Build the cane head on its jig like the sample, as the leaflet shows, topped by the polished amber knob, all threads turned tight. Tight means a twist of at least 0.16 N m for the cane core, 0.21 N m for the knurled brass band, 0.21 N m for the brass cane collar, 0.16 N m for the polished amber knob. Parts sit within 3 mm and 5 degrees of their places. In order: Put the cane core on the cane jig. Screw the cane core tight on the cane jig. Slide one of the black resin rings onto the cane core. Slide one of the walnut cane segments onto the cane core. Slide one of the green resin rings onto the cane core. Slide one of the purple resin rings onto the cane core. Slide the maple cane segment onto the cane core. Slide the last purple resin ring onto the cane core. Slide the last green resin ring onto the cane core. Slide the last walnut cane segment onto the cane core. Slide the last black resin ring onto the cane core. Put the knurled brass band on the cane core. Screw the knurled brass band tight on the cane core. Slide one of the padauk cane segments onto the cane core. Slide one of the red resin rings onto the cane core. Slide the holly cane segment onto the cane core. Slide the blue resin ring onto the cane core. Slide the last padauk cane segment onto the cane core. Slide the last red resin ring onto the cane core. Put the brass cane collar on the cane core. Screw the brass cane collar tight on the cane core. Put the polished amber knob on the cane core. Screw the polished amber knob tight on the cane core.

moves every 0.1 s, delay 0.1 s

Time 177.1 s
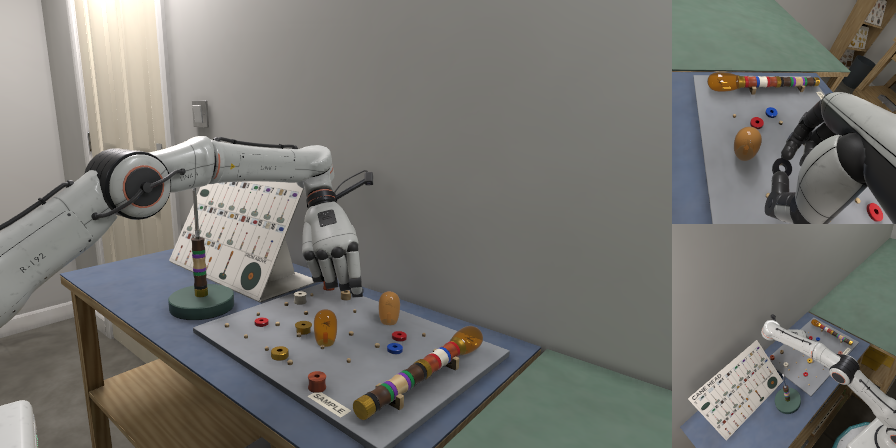C514 R508589476526597503509500400009t525543655i525585657m509562595r486557586l470557577e419528428

R477476503500476500500t501507497i501494497m500500496r500501496l500501497
R476476504500473500500m500501497l500501497
R475475504500470500500m500501497r499502498l500501498
R476475504500467500500m500501498r499502498
R476475504500465500500t500508497
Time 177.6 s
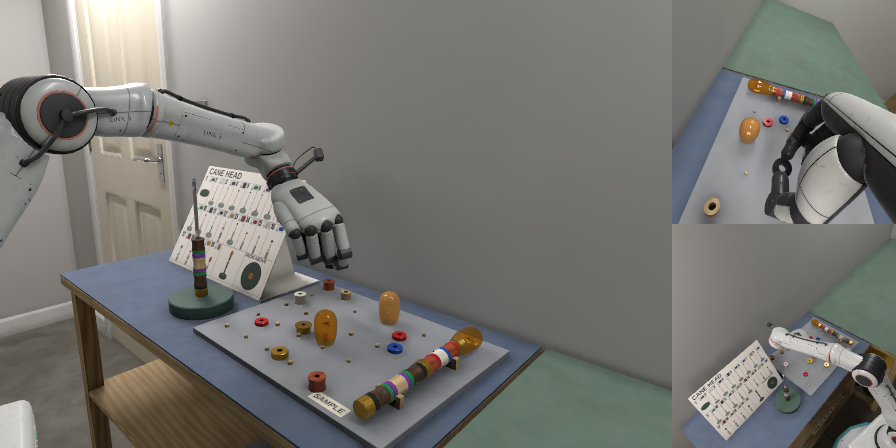C514 R496577479521597515558500418010t525543655i526585657m509563590r486559581l469559573e401502413

R476476504500465501500
R477476505501464501500
R479476504501464501500
R479477504501464501500
R479477505501464500500
